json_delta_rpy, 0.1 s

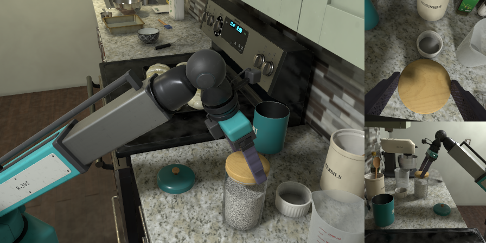R 329 -642 182, 30 -28 -91, -67 -74 1, 98. Camera -275 -816 685, 73 42 -54, 49 -87 -1

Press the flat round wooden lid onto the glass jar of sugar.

{"arm": {"grip": 0.93}}
